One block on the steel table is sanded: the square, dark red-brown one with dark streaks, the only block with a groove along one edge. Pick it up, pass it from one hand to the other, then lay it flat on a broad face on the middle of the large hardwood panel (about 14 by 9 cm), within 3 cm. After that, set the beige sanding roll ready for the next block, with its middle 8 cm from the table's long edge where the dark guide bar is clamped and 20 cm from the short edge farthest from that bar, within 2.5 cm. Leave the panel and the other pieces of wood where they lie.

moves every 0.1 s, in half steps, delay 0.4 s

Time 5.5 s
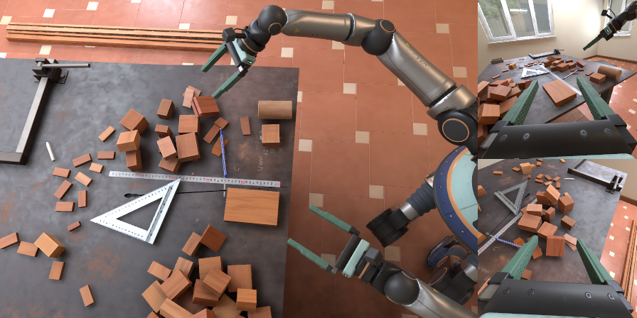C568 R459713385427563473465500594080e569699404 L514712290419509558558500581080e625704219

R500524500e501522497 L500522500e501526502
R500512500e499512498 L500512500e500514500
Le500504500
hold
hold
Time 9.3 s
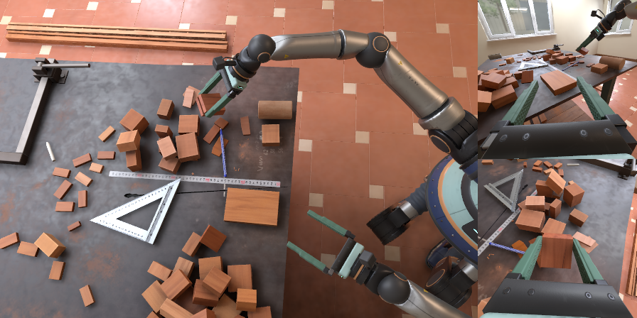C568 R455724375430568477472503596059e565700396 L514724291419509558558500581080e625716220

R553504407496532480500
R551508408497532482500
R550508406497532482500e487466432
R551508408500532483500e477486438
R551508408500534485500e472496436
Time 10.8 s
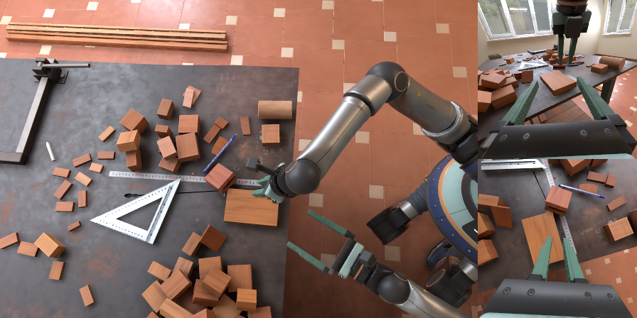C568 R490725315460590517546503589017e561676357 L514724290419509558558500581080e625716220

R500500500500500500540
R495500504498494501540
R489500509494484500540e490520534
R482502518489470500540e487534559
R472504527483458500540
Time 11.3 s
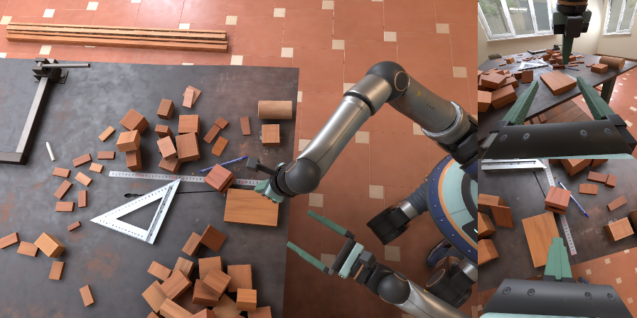C568 R490725315460590517546504589002e561676357 L514724291419509558558500581080e625716220

R465502531478448505540
R463502537478440509532
R461502537477436514500
R461500537476438516500
R459500538476440521500
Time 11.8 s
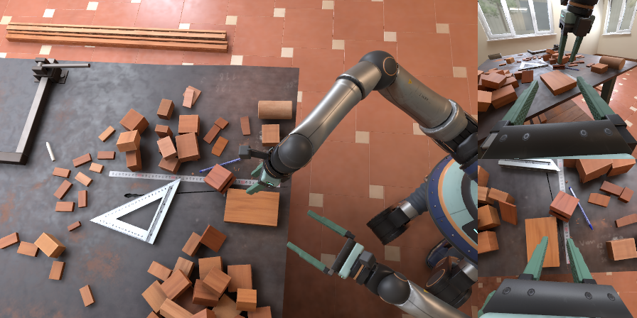C568 R485725319458591497522513597042e560682369 L514724290419509558558500581080e625716220

R460502540476440525500
R463502537475444530500
R465504531476450531500
R469508524479458528500
R474514515484468524500
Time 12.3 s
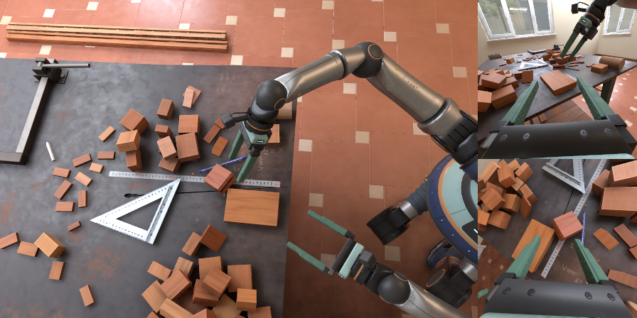C568 R474726330459579454464533587070e559698387 L514724290419509558558500581080e625716220

R481514506490478517500
R490516496495490509500
R497510493
R498506496
hold
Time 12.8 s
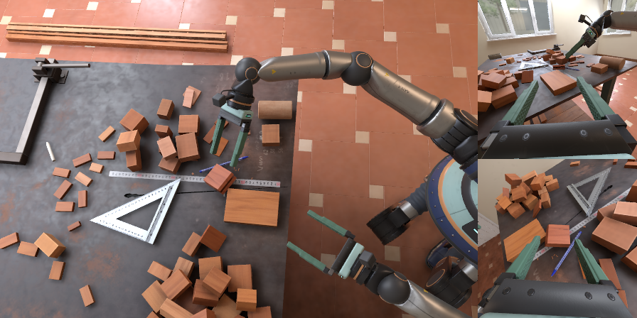C568 R466728337466558426427534560070e556707388 L514724290419509558558500581080e625716220

hold
R499502498500500500504
R496512484503502501500
R491522467
R485528459
R483530459e488494475
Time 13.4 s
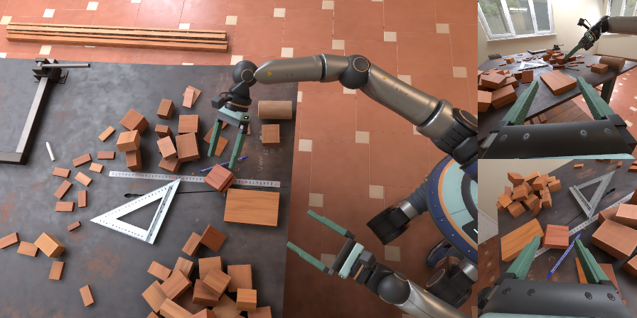C568 R465730336467556424425533557070e555709386 L514724290419509558558500581080e625716220

R486522471e488492477
R490514480e496496484
Re497498493
hold
R500498500
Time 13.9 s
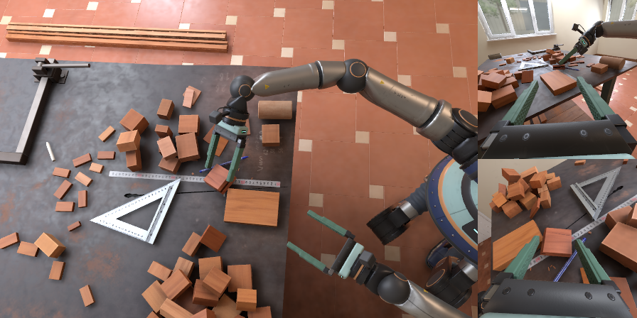C568 R462736328466557425425532558074e553708383 L514724290419509558558500581080e625716220

R500500500500500500494
hold
R499500498500500500494
hold
R500500500500500500494
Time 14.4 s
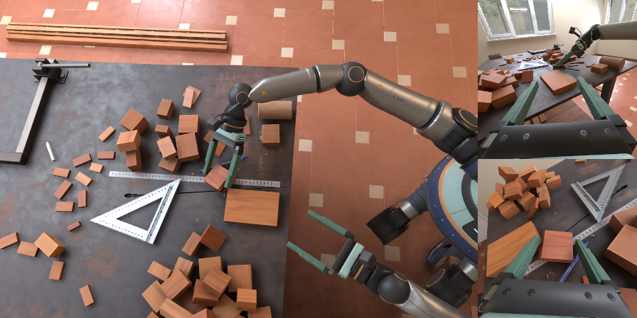C568 R461738326466557425425532558074e552708381 L514724290419509558558500581080e625716220

hold
hold
hold
R500484500
R504464498
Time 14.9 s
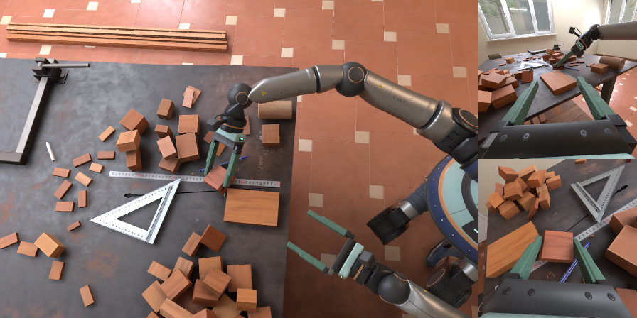C568 R461738325466557425425532558063e552708380 L514724290419509558558500581080e625716220

R516446487502500506500
R531442476506500509500
R552454464510498513500
R565472454513498516500
R571486447513498516500
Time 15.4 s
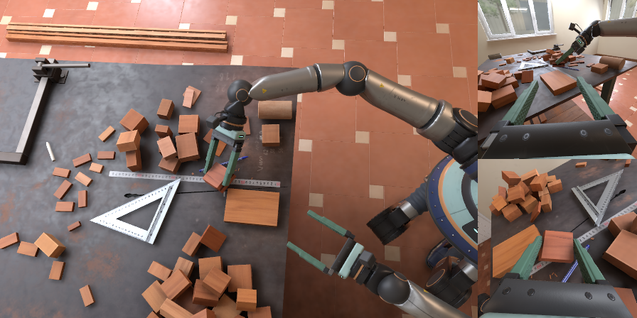C568 R461733325465557425425531559063e552706380 L514724290419509558558500581080e625716220

R575494446513498516500
R575498446514496518500e520506527
R573500446513496516500
R567500451512498514500
R562500455512498514500
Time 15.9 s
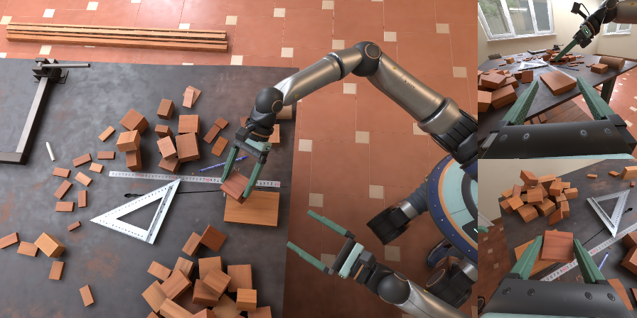C568 R477724313458559431422515560063e560702391 L514724290419509558558500581080e625716220

R547500466511498511500
R530500477507498506500
R513500490
R504500498
R500500500
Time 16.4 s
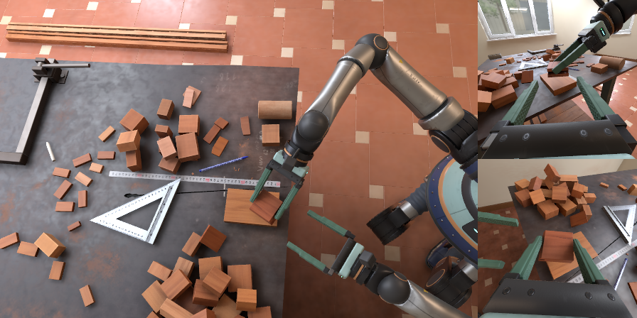C568 R495724300451560437419496559063e564700395 L514724290419509558558500581080e625716220

hold
L497500503
L482504514
L466508527498500501500
L457510533
L457508533
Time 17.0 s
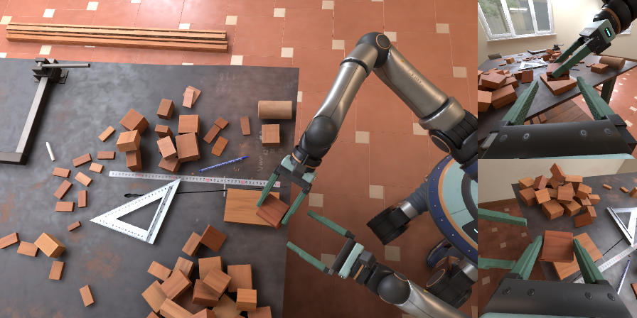C568 R497724298450561438419494558063e565698395 L514724290419509558558500581080e625716220

L466506523
L476504516
hold
L496500502
hold
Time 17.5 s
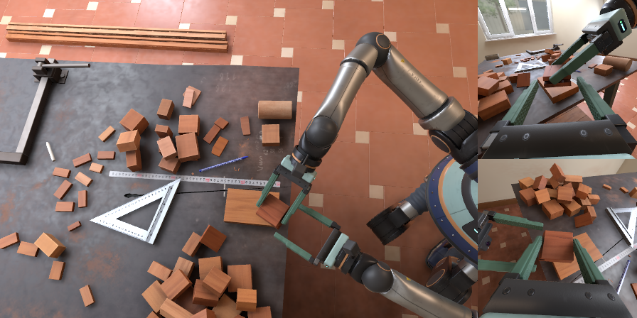C568 R497724298450561438419493558063e565698395 L506725297419509558558501581080e619723231

L500500500500500500460
L501500502500500500460
L498500501500500500460
L498500501500500500460
L500500500500500500460
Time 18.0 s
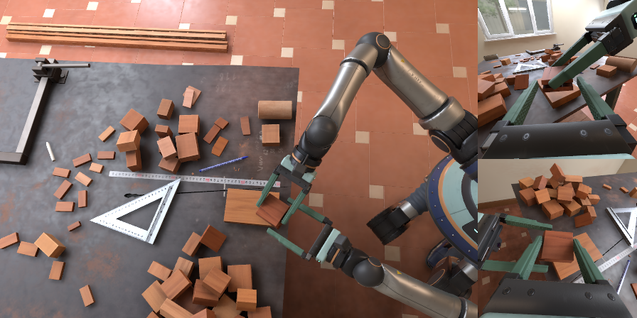C568 R497724298450561438419494558063e565698395 L502726299419509558558501581080e617725237

L500500500500500500490
L500500500500500500490
L500500500500500500490
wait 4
R500500500500500500515
hold
hold
hold
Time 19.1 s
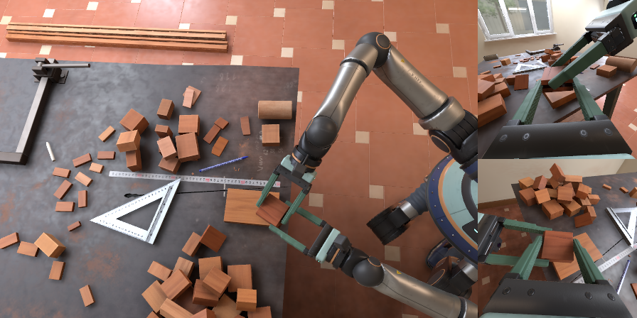C568 R497724298450560438419493558063e565698395 L502726299419509558558501581060e617725237

hold
hold
R505492507 L499508503
R513476516502500499500 L497522503499498498500
R507470534504506494500 L491530506498494494500
R493474552507512484500 L487528505497490493500
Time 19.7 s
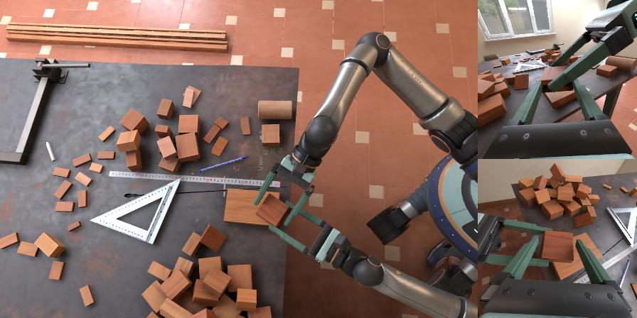C568 R497724298450560438419493558078e565698395 L502726299419509558558501581060e617725237

R478488563510518477500 L487526505497492493500
R468502559513520473500 L490526502498494494500
R463512552513522473500 L494524500
R459516549514524475500 L498518501
R458516550514524475494 L500512500
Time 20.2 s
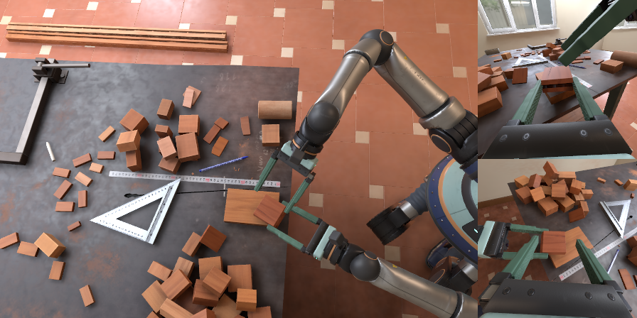C568 R497718307452566443422498563078e567698396 L500732301417513554554501584060e616725239

R458516550514524477500
R458516550515526479494
R458516550515526479500
R456518550515526479494
R456520550516526481500
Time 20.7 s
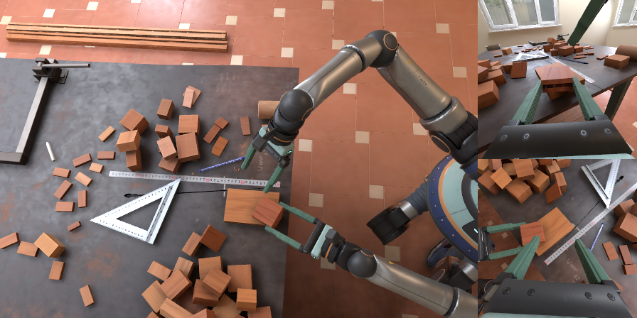C568 R487721321460583461438506578072e565689389 L499736301416514552553500585060e616726242

R458522545517526484494
R459526543516524487500
R467530531511518491494
R477532514505508496500
R489524505502504499494
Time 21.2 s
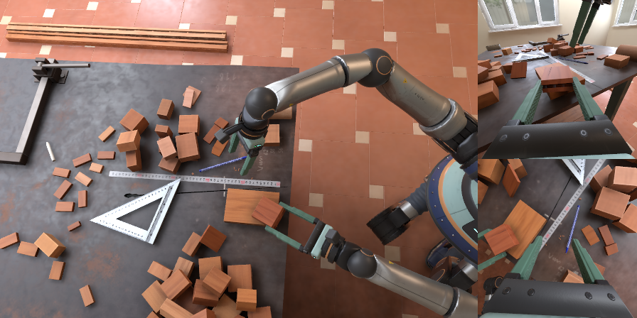C568 R475726335471594483460504591057e559685373 L499736301416515552553501585060e616726242

R494510500
R498500501500500500494
hold
R500502500500500500494
hold
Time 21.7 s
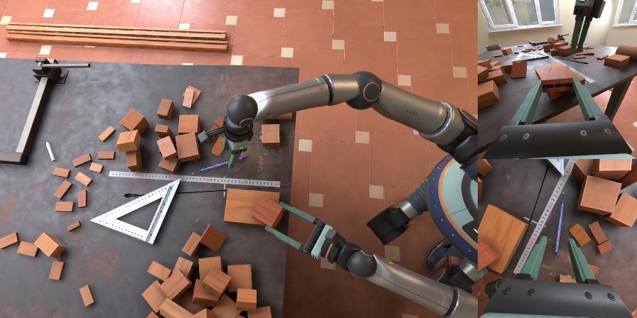C568 R470733340475597492470500595043e552689361 L499736301416515552553501585060e616726242

R500500500500500500494
hold
hold
R498518501500504500497 L500504500499500498521
R497536503500506500497 L500502500
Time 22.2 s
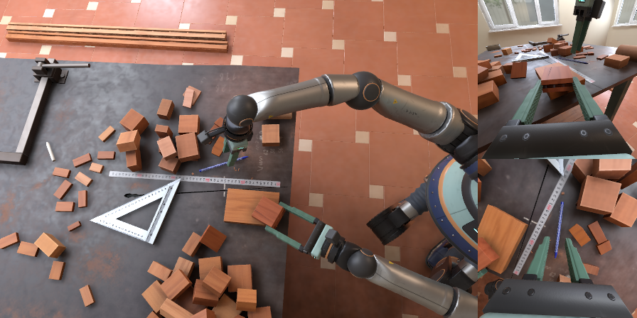C568 R469733340475597492470500595025e552689361 L499736301416515552553500585060e616726242

R493540505500504500500 L500496500
R493536503
R494528500500502500500 L499500498
R496520500 L499500498
R499510498500500500497 L507498495
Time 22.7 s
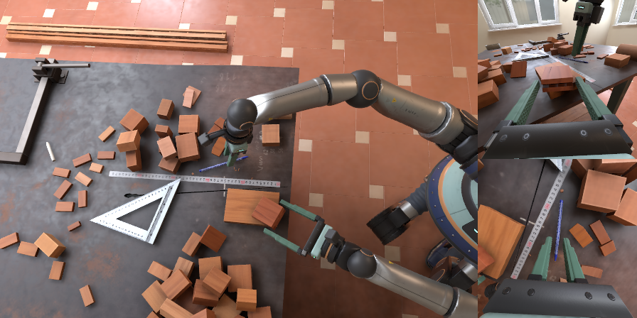C568 R469738341475597493472500596022e552690362 L499736301416515552553500585079e616725242

R499504498500500500497 L518496491
R500500500500500500497 L530496488501500502500
L535498490503502501500
R499502498500500500497 L535500505503506503500
L531500522504508505500
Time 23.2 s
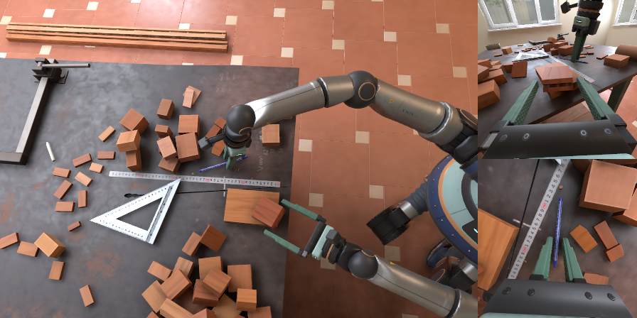C568 R468744341475597493473500596019e551692363 L501736300416515552553500585080e616723239

R499502498500500500497 L525500531505510507500
L522500532503510507500
R499502498500500500497 L514502529502508506500
L506502530504506505500
R500502500498500501497 L495500524503504503500
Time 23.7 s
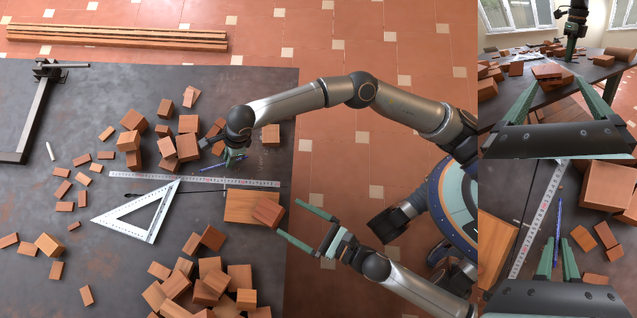C568 R468744341475597493473500596011e551692363 L510735303418510557557500582080e619721231

L483500516
R500502500500500500500 L479500513
L480504510
L484504509
L484504509
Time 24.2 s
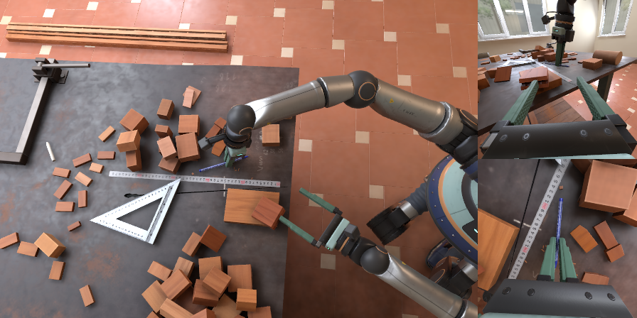C568 R468744340475597493473500596006e551692363 L510735309421506561561500579080e618728233

L486504508
L490504506e496496517
R498502501 L494500507502504499500e496480510
Re498506505 Le496470502
L497498499500498500500
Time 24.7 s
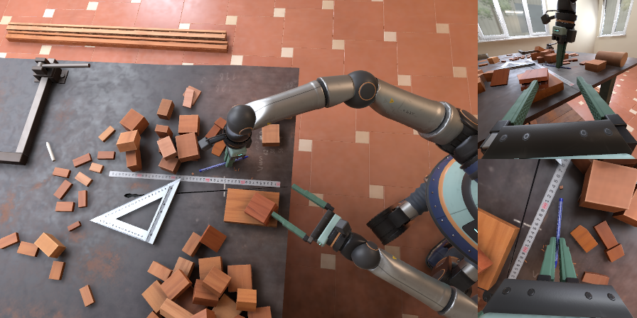C568 R468744340475597493473500596006e551692363 L506735311421505561561500579080e617734241

hold
hold
hold
hold
hold
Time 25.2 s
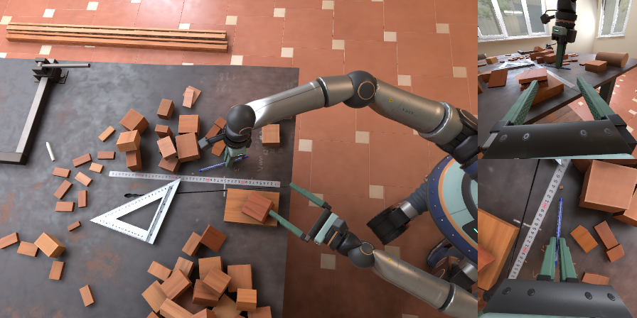C568 R468744340475597493473500596006e551693364 L504735312421506561561500579080e616730243

R501484502500496500500 L508498493
R502468504500488500500 L521490483
R504466509503462501500 L539476469
R507478517507436501500 L551466462
R508490520506424504500 L550460464
R509496522504420505500 L542456470
R509500522504424505500 L530462479
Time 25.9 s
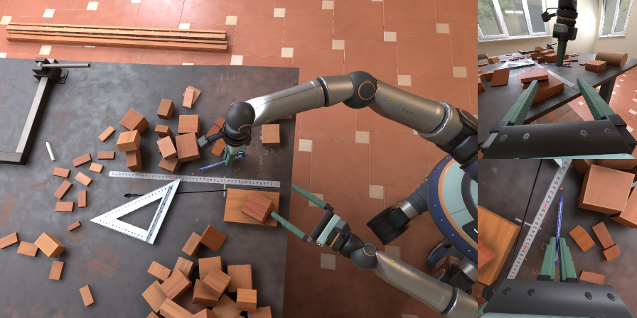C568 R468740341476597492469500595006e551692363 L507734310421506561561500579080e617728239

R508502519505430507500 L518476486
R507502517503438507500 L509488494
R506502515500444506500 L504496498
R505506513500452506500
R505512511500458506500
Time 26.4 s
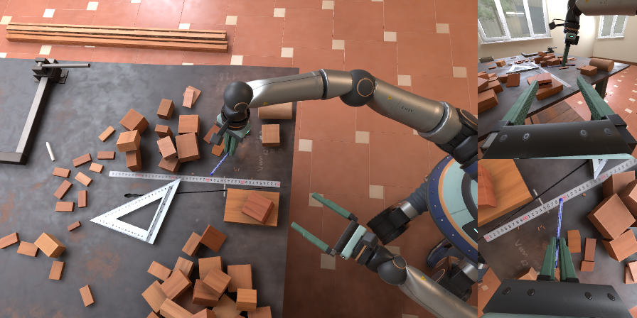C568 R470737346481597483418494556006e551694366 L518724301421506561561500579080e623715222

R504518509500470504500
R502522504502482504500
R503520501501492502500
R500514500
R500508500500500500500
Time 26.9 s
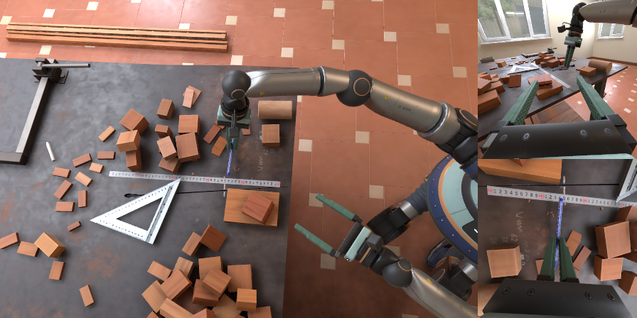C568 R472739350485596475401488510006e550697367 L520723301421506561561500579080e624714221

R500504500500500500510
hold
R500502500
hold
hold
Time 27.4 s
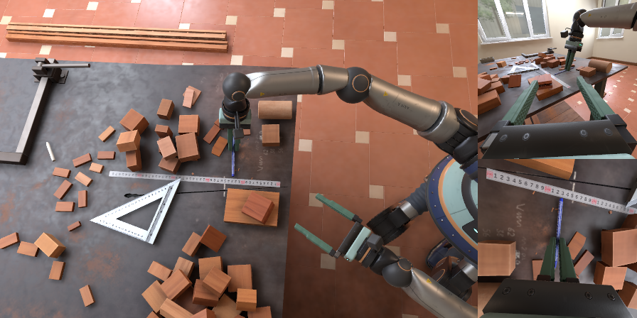C568 R472743351486596474401486502006e551698371 L519723301421506561561500579080e624714221

hold
hold
hold
hold
hold
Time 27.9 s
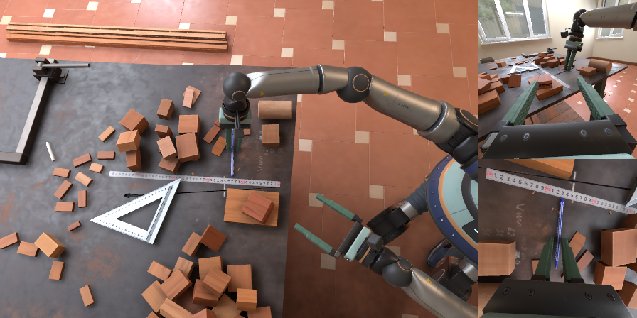C568 R472743351486596474401486502016e551698371 L519723301421506561561500579080e624714221

hold
hold
hold
hold
R504488505
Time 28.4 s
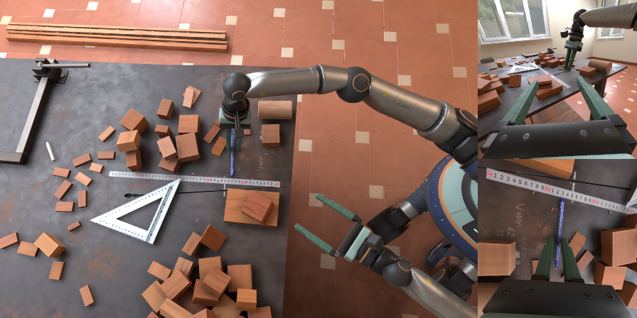C568 R472743351486596474401486502016e551698371 L519723301421506561561500579080e624714221

R510472509
R518448517500502500500
R526436522500508500540
R538438530502528499540e536474557
R549452536501550497540
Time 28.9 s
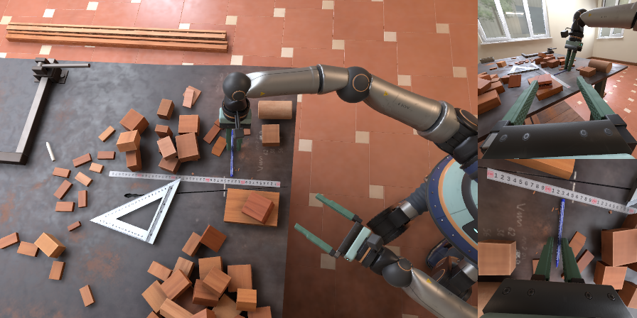C568 R472742351486596474401486502016e551698371 L519723301421506561561500579080e624714221

R554466538499564498537
R557478539497574499500
R556484537494578500500
R553490535493576503500
R553492535491576504500e526560552
